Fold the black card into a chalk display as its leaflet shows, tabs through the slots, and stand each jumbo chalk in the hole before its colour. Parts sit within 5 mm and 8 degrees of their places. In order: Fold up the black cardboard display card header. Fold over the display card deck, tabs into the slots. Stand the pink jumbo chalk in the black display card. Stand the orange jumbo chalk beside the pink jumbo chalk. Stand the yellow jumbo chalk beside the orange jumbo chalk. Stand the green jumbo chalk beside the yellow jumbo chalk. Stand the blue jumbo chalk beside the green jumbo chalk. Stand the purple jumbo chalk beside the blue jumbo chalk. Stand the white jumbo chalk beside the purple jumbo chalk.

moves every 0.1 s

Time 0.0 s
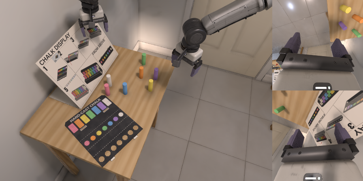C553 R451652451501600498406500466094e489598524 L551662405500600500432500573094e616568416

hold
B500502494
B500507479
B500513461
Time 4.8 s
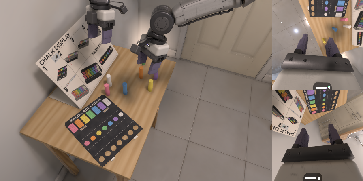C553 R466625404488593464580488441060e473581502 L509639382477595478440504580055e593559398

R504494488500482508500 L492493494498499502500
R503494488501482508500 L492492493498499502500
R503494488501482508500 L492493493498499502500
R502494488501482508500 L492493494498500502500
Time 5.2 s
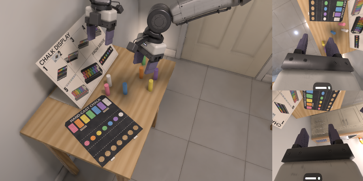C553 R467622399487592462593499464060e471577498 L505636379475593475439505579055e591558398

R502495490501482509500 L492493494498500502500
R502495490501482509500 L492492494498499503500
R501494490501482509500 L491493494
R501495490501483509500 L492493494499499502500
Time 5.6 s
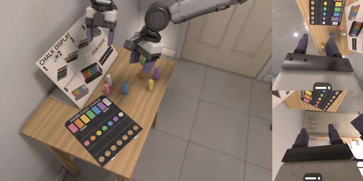C553 R468621395485590460599510486060e469574495 L502633377472592473438505578055e589557398

R500495491502483509500 L491493494498499502500
R501495491502483510500 L492492494498499503500
R500495491502483510500 L492492494498499503500
R500496492502483510500 L492492494498499502500
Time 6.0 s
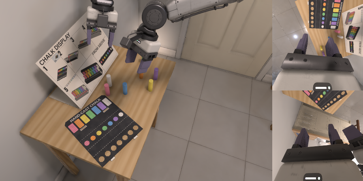C553 R468618391482589458596525514060e467570491 L499629374469590470437504577055e588556398

R499495492502483509500 L492493494498499502500
R498496493502483510500 L491493494498499502500
R497496493502483510500 L492493494498499502500
R497496493503483510500 L492492495498499502500
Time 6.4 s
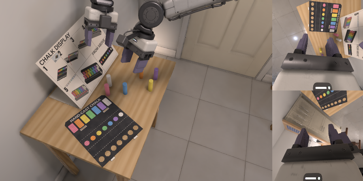C553 R467617388480588456585538538060e465567489 L495626372467588467435505576055e585555398

R496495493503483510500 L492492495498499502500
R497496493503483511500 L492493494498500502500
R496496494503484511500 L492493494498500503500e494494498
R495496494503484511500 L492492494498499503500e495495499
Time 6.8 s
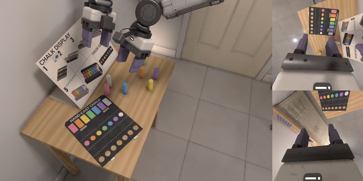C553 R466615385477586455566547558060e463563486 L492623370464586464435505576055e583553398

R494496494503484511500 L491492494498499502500e495496501
R493496495504484511500 L491493495498499502500
R494496495504484511500 L492492495498499502500
R493495494504484511500 L492492494498499502500
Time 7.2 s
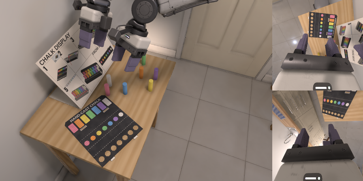C553 R463613383474585454543553573060e462559483 L488620367462584461433505574055e581552398

R493496495504484511500 L492492494498499502500
R491496495504484511500 L492493495498499503500
R491496496504485511500 L492492494498499503500
R491495496504485512500 L492492494498499502500
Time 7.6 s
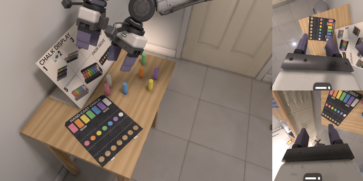C553 R459612381471583453516553583060e460555481 L485617365460582458432505573055e579551399

R490495496505485512500 L491491494498499502500
R489496496505485512500 L491492495498499502500
R489495496505485512500 L492493495498499502500
R489495496505485512500 L492492495498499503500
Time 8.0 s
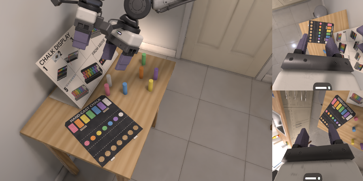C553 R455610379467581452488547587060e459551480 L481614363458579455431505572055e576550399

R487494496505485512500 L492492495498499503500
R487494497506486512500e495487495 L492492495498499502500
R486494498506486512500e495486495 L492493495498499502500
R485493497506486513500 L492492494498499502500
